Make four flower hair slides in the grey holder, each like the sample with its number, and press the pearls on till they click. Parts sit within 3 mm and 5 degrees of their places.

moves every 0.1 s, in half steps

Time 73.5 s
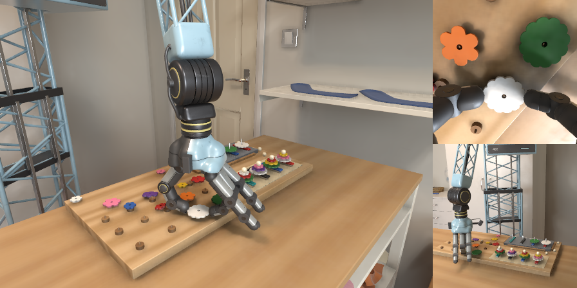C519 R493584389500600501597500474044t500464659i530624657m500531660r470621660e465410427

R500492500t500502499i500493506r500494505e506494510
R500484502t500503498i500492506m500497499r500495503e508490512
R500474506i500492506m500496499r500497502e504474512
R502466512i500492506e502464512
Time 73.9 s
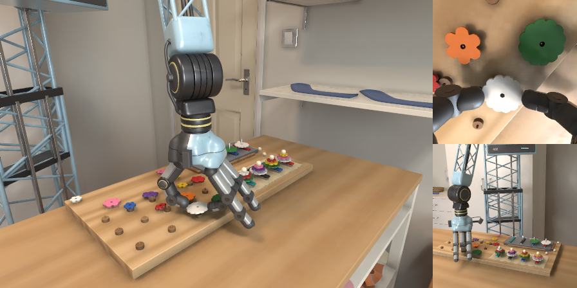C519 R493581389500600501597500474041t500465658i530615665m500529659r470610669e465407429

R505464528i500492505e503458518
R506466546i500494504r500503498
R508468562i500495503r500503498
R509470574i500495503
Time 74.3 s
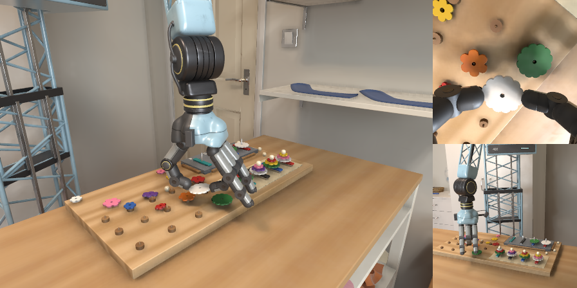C519 R495573398501600501597500474041t500465658i530607671m500529659r470609670e467398434

R511474588
R512478597
R514482599
R512486601
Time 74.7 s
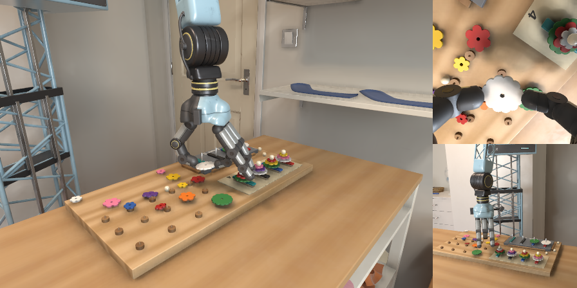C519 R497568418500600501597500474041t500465658i530603673m500529659r470610669e471390446

R512488601
R512490601
R512496601
R514498601
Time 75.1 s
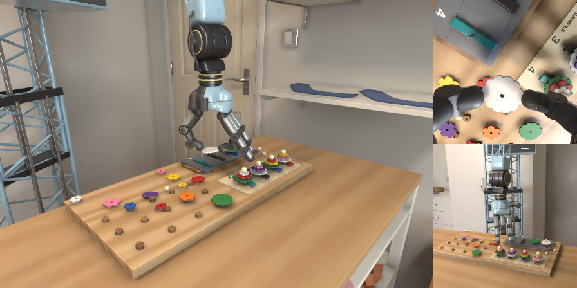C519 R500567440500600501597500474041t500465658i530603673m500529659r470610669e475386460

R514502599
R510508594
R509514580
R510518560
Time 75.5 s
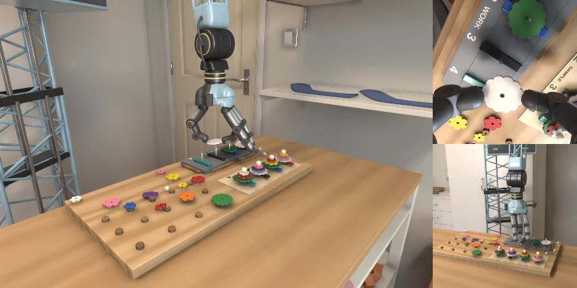C519 R502568460500600501597500474041t500465658i530603673m500529659r470610669e479387475

R507520538
R501520520
R500512508
hold
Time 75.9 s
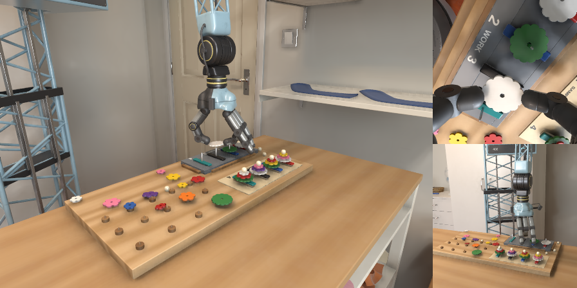C519 R503572466500600501597501474041t500465658i530603673m500529659r470610669e480390479

hold
hold
R498508500502500504500e505512516
R498516500506498510500e509524524
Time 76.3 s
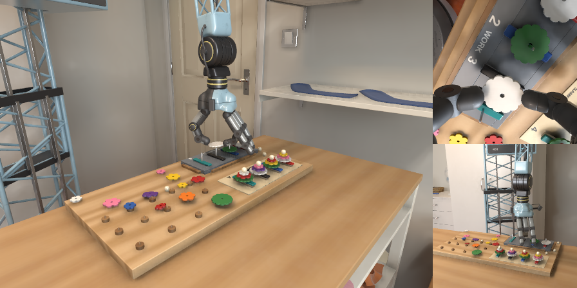C519 R503573466498600502597503474041t500465658i530603673m500529659r470610669e481391480

R500522500e508526512
R500524498e506524502
R500522498e504520496
R500520500e504520496
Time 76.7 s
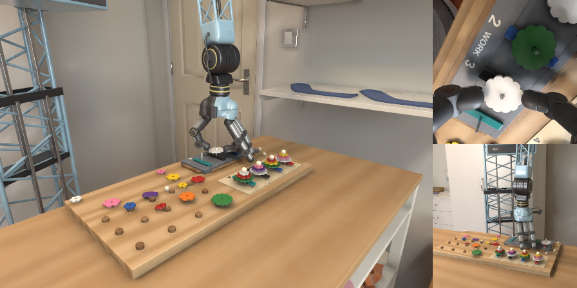C519 R503578466495600504597506475041t500465658i530603673m500529659r470610669e482396481

R500518500e504520498
R500512498e502512498
R498506498e500506496
R498502500e500502498
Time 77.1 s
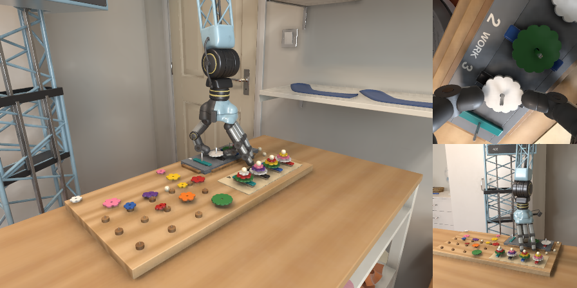C519 R503580466495600504597505475041t500465658i530603673m500529659r470610669e483399481

hold
hold
R500500500t500502500i500499500m500497499r500501499
Rt500501500m500499500
Rt500500501i500501500m500501500r500501500
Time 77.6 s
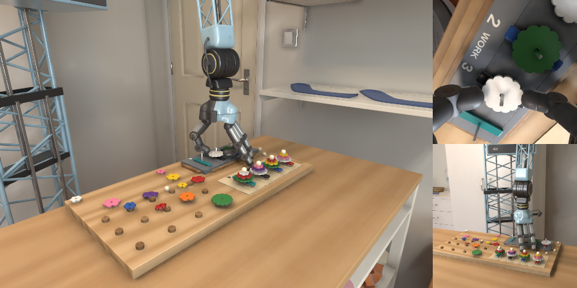C519 R503580466495600504597505475041t500464658i530602673m500529659r470608671e483399481

Rr500502499
Rt500499501m500501500
Rt500499502i500499500m500501500
Rm500502500
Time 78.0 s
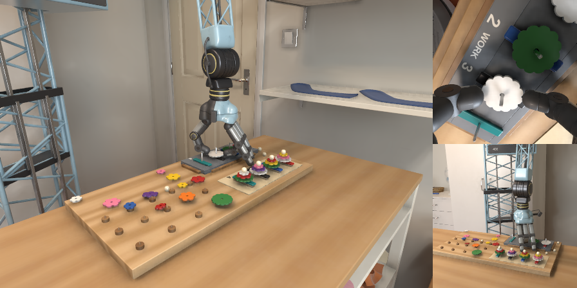C519 R503580466495600504597505475043t500464659i530603673m500530659r470610669e483399481

Rt500499502i500509494m500505502r500506495
Rt500499500i500515490r500509493
Rt500500499i500516489r500510492
R500498500i500513490r500510492
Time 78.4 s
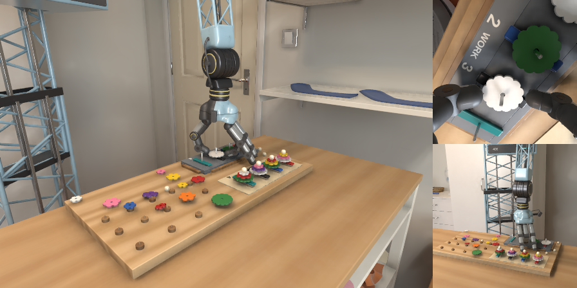C519 R503580466495600504597505475048t500463660i530615665m500534661r470617663e483399481

R500488500t500500499i500508493r500507494
R500478498i500505496m500501500
R500464494r500502498
R501454484500496500500i500501499
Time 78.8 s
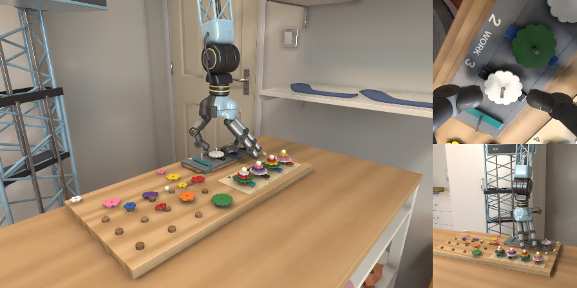C519 R503576465496600503597505475049t500463660i530625657m500535661r470624658e482395481

R502456458500490500500
R503466430498484500500i500501499
R503480408500480500500i500504496
R506488396500478498500
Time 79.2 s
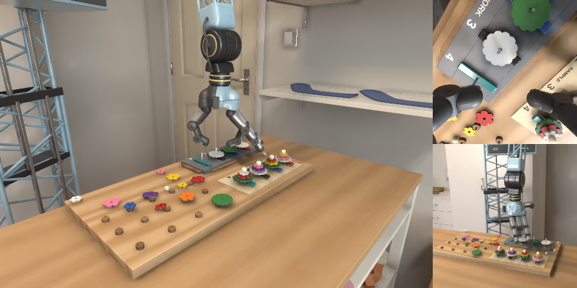C519 R503568452496600502599505486049t500463660i530622659m500535661r470624657e479389473

R504496392500476498500
R502502394498476498500
R506506394498476498500i500502498
R506510396500476496500
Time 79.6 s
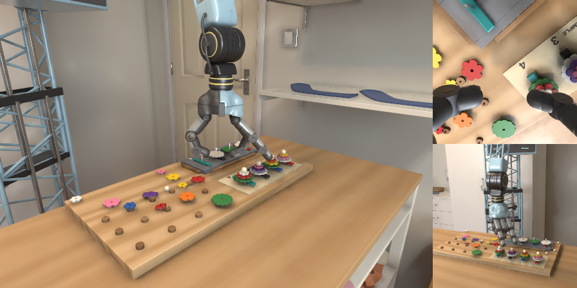C519 R505568429497600501600503504049t500463659i530622660m500535661r470624657e475391456

R504516396500478496500i500503497
R502520400498478498500i500505496
R503522416498480498500
R502526436500486498500i500503497
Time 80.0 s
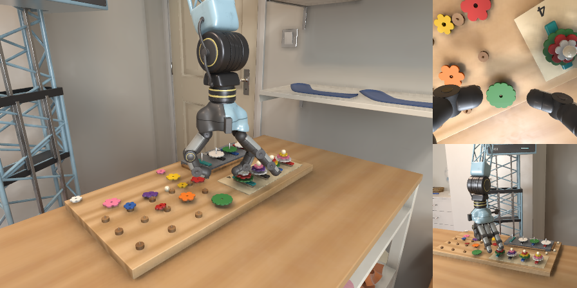C519 R505573408498600501598501521049t500463659i530624657m500535661r470624657e471399440

R504524456500492498500
R501522478500496498500
R500512492498498498500
hold
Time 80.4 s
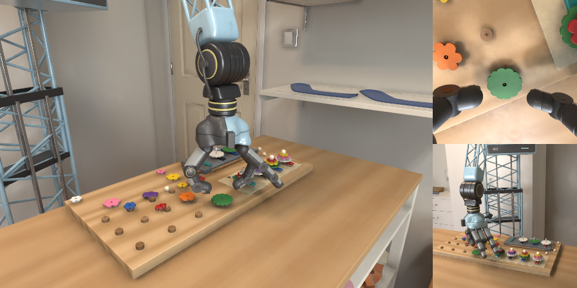C519 R506577401500600501597500525049t500463659i530625657m500535661r470624657e469404435

hold
R500506500
R502514500
R502520500
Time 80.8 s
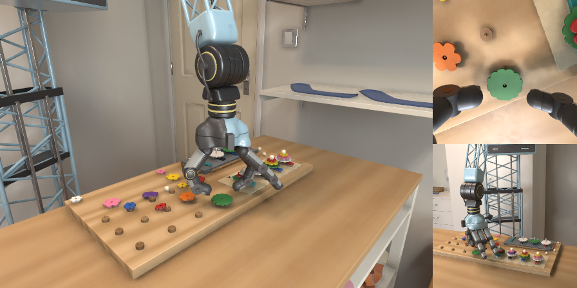C519 R506578401500600501597500525049t500463659i530625657m500535661r470624657e469405435

R502522500
R500520500
R500518500
R500514500
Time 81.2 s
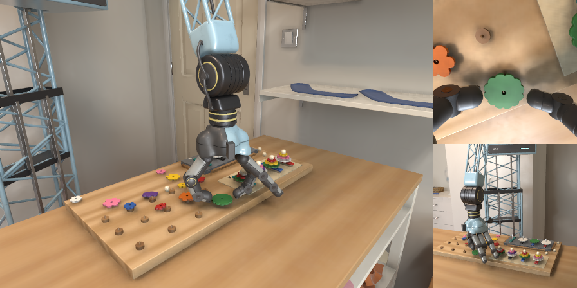C519 R506583401500600501597500525049t500463659i530625657m500535661r470624657e469409434

R500510500
hold
hold
hold
Rt500503499m500496499
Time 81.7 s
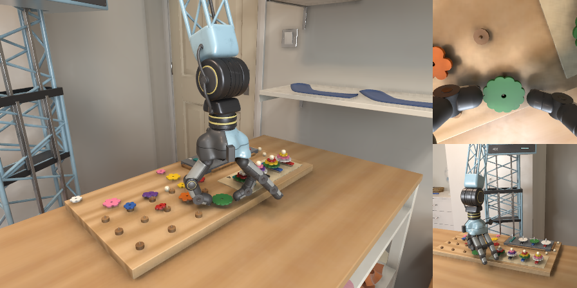C519 R506584401500600501597500525049t500463659i530625657m500535661r470624657e469411434

Rt500505499m500495499
hold
Rt500498500m500496500
Rt500499500i500499501m500497499r500499501
Rt500501499i500493506m500494497r500493506
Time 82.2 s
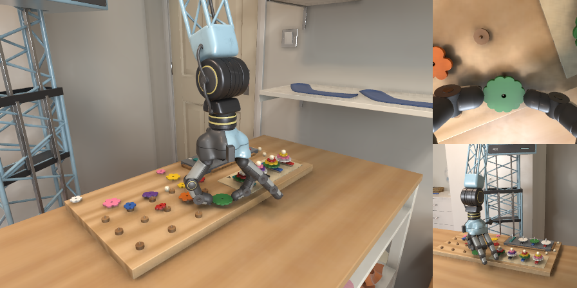C519 R506584401500600501597500525044t500464659i530625657m500531661r470624657e469411434

R500496500m500496498
R500488500t500504498i500492506m500496499r500492506
R498476502i500492506r500492506
R498466506t500503498i500492506r500492506
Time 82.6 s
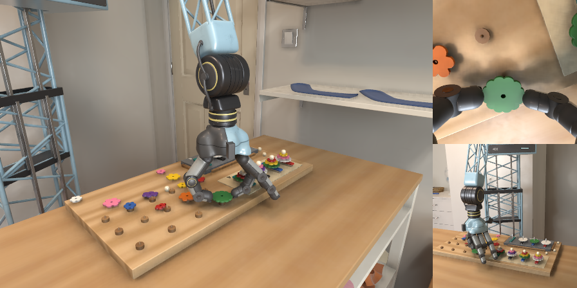C519 R506582401500600501597500525043t500464658i530616664m500530660r470615665e469408434

R495458516500504500500i500492505r500492505
R493454532500510500500i500492505r500492505
R488454550500514500500i500492505m500495498r500493504e509444538
R483458567500518500500i500492504r500493504
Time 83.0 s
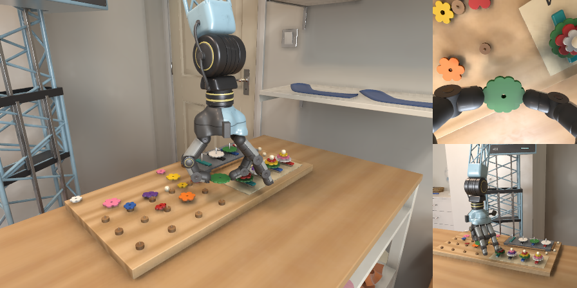C519 R504572408500600500598500519042t500465658i530606671m500531660r470606671e470397439

R479464581502522502500
R475470591502526502500
R474478597500528500500
R474484601500528500500
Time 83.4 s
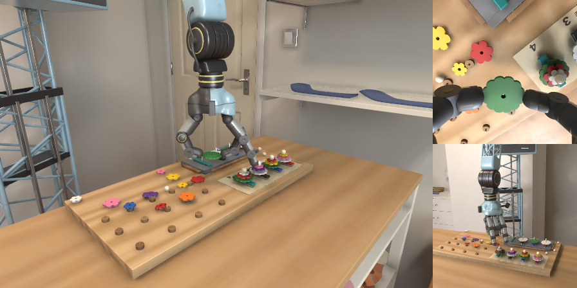C519 R499565427501600501600499500042t500465658i530600673m500530660r470601673e472386450

R474494601500526502500
R476504597502526502500
R477516587502524500500
R481524571500520500500
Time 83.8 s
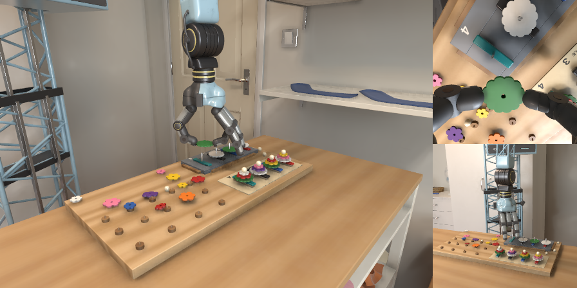C519 R494566448500600501598500480042t500465658i530600673m500530660r470601674e475384461

R486528548500514502500
R495528526
R498522510502502500500
hold
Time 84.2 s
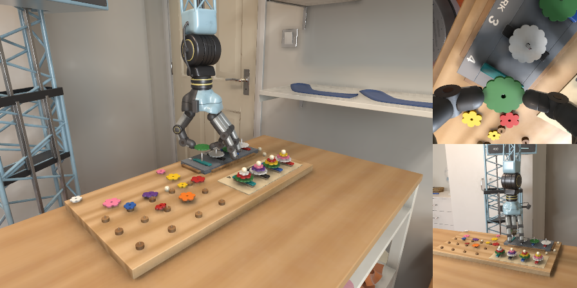C519 R492572455499600501597501474042t500464658i530600673m500530660r470601674e477388464

hold
hold
hold
R498508498
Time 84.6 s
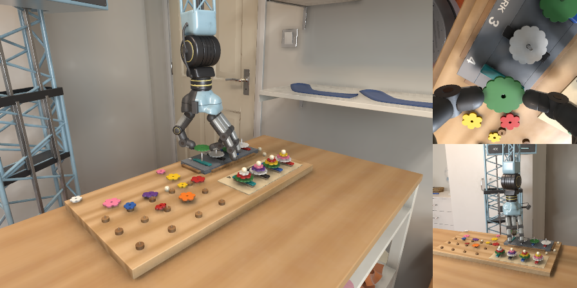C519 R492572455500600501597501474042t500464658i530600673m500530660r470601674e477389463

R498516498500502500500
R498522500
R500524500
R500524500
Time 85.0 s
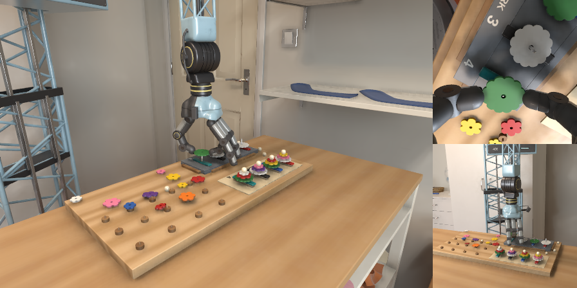C519 R492576455500600501596501473042t500464658i530600673m500530660r470601674e478393462

R500522500
R500518500
R498512502
R498506502
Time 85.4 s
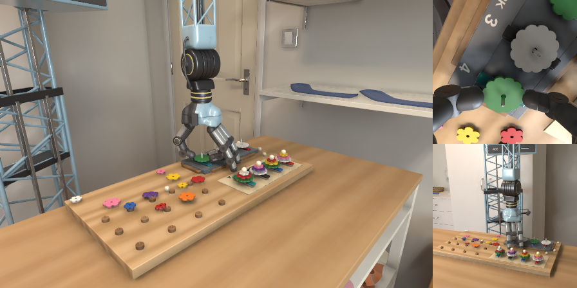C519 R492580455499600501596501473042t500464658i530600673m500530660r470601674e478397461

R500502500
hold
hold
Rt500502500m500497499
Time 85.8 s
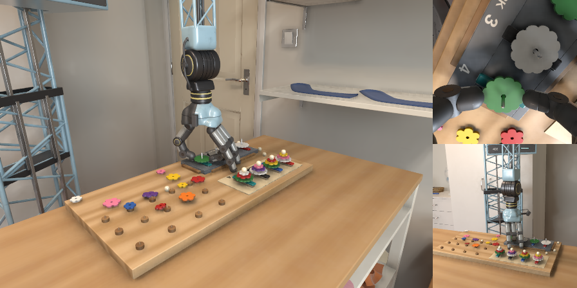C519 R492581455500600501596501473042t500464658i530600673m500530660r470601674e478397461

Rt500501500m500499500
Rt500500501m500501500
hold
Rt500499501m500501500
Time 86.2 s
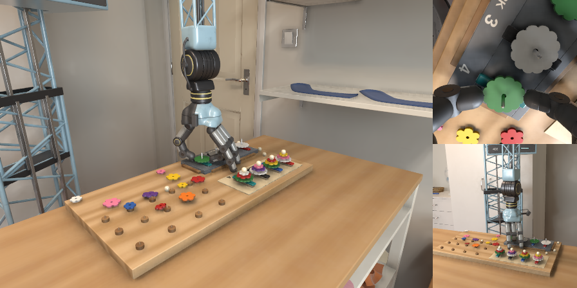C519 R492581455500600501596501473045t500464659i530600673m500532660r470601674e478397461

Rt500499502
Rt500498503m500501500
hold
hold
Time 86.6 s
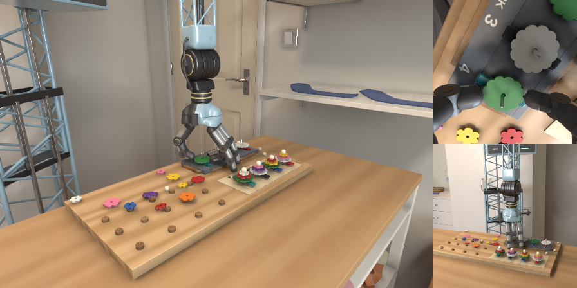C519 R492580455500600501596501473046t500463660i530600673m500533660r470601674e478397461

hold
R500500500t500498501
R500492500t500499500
R498482500t500499499
R496466498500502500500t500500499i500509495m500503501r500509495
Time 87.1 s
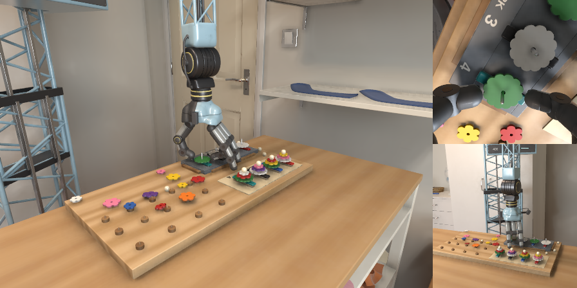C519 R492578455500600501596501473047t500462661i530600673m500533660r470601674e478395462

R488456490500506500500i500514492r500516490
R473460469500514500500t500501499i500515491m500502501r500516489
R452474450500522500500t500500499i500513491r500514490
R438486434500530500500i500511492r500509493
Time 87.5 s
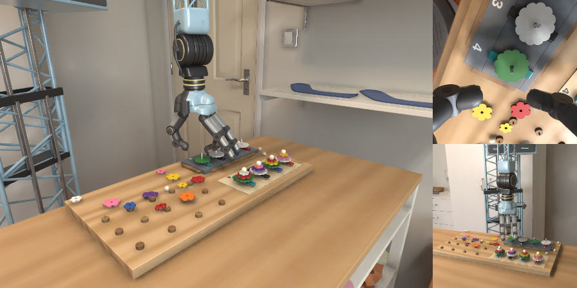C519 R486571449500600501593500463049t500463660i530616664m500535661r470618662e474387455

R433494425500534500500i500508494r500506495
R429498423500534500500i500505496
R427502425500534502500r500502498
R429506425500534502500
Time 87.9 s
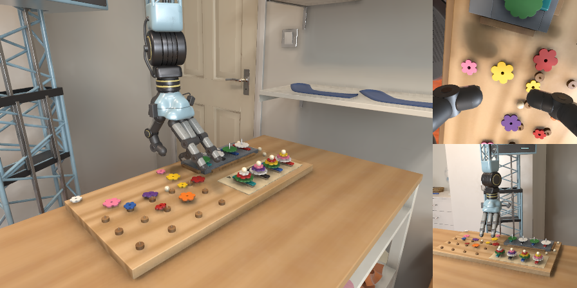C519 R471570433500600500581500441049t500462659i530624657m500535661r470624658e464385434

R429508425500534500500
R429510425500534500500
R429512423500534500500
R431516427500534500500e427516413
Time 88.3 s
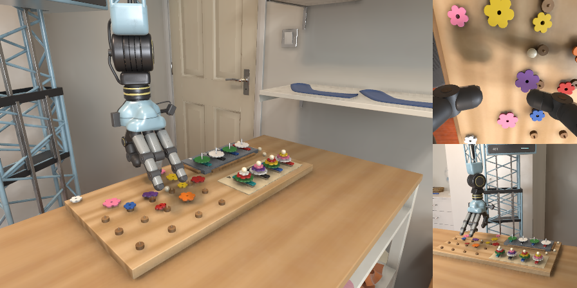C519 R456572416500600501563501422049t500462659i530624657m500535661r470625657e450387415

R435518431500532500500e429518421
R442520440500526500500e440520438
R456520452500520500500e452520452
R471520471500514500500
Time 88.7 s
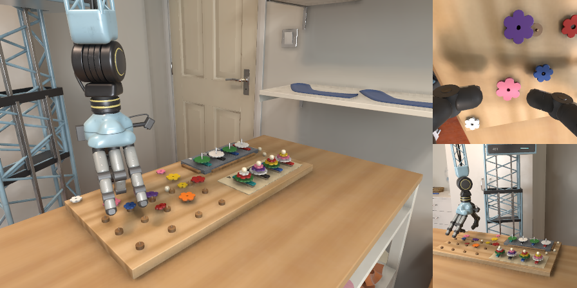C519 R444576403500600501546501411049t500462659i530624657m500535661r470625657e437392400

R483516483500508500500
R492510492
hold
hold
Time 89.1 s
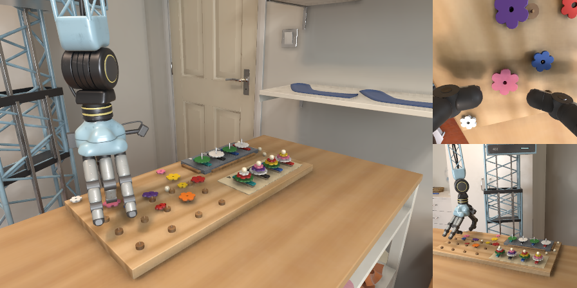C519 R441579401500600501542501409049t500462659i530624657m500535661r470625657e434394397

hold
R502506500t500503499m500497499
R504514500t500501500m500498500
R504518500t500503500i500498502m500496499r500495504
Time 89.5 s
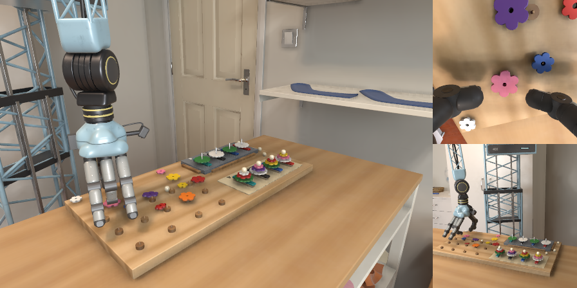C519 R442580401500600501542501409047t500464659i530624657m500534661r470625657e434396398

R502518500t500502499i500500499m500498499r500501500
R500518500t500500499m500499499r500501499
R500518500t500502498i500499500m500497498r500499501
R500516500t500501500i500504497m500499500r500501499
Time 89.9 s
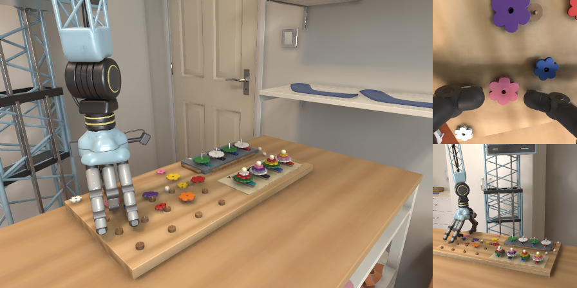C519 R442584401500600501543501409043t500465658i530619662m500531660r470624658e435400397

R500512502t500501500m500498500
R500506500t500502501i500505496m500500501
Rt500501500i500504496
Rt500501500
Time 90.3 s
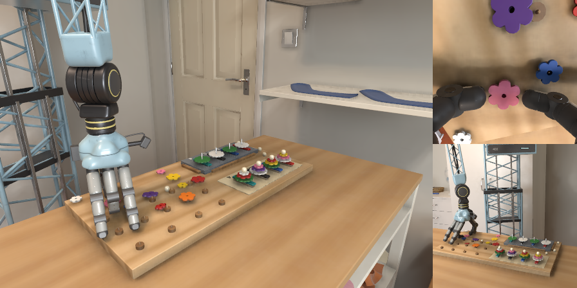C519 R442586401500600501543501409040t500467658i530623658m500530660r470624657e435401396

hold
Rt500502500i500501499m500499500
Rt500506500m500495500
hold
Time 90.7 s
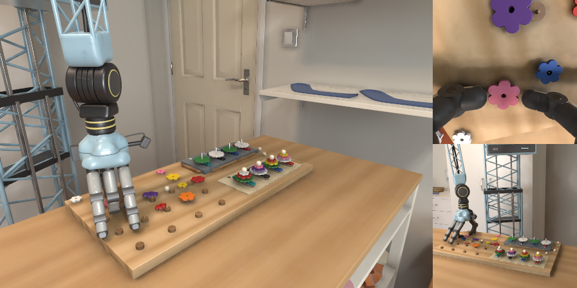C519 R442586401500600501542501409037t500468658i530625657m500529660r470624657e434401396

Rm500495500
Rt500503500m500495500
Rt500499499i500499501m500499499
Rt500501498i500495505m500496498r500496504
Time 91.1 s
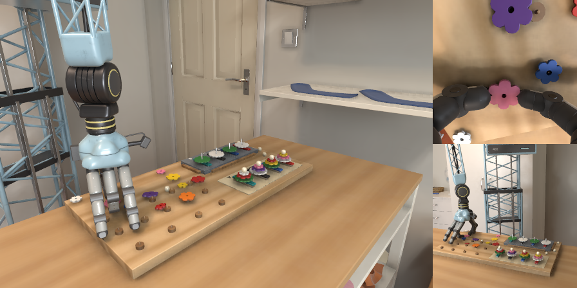C519 R442586401500600501542501409030t500471658i530624657m500525660r470624657e435401396

Ri500493506r500493506
Rt500503499i500493506m500495499r500493506
R500494502i500492506r500492506
R500484502i500492506r500492506
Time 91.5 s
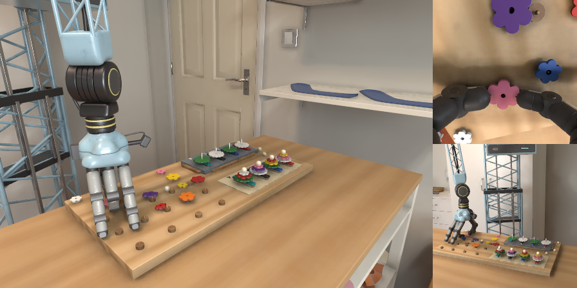C519 R442585401500600501542501409028t500472657i530616664m500523660r470616664e434401396

R504474504i500492506r500492506
R510468510500498500500i500492505r500492505
R521464523500494500500t500503499i500493504r500492505
R531462531500490500500i500495503r500493504
